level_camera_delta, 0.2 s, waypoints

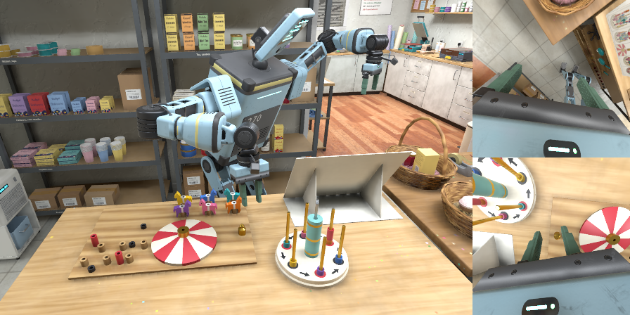R 36 532 793, 6 99 -15, -92 -1 -40, 39. L 622 348 1431, 0 100 0, -69 0 -72, 110. Base. Camera 727, -1 44 90, 100 2 0

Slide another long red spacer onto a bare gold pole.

R448507502505492502500 L500500500500500500500 B500500500
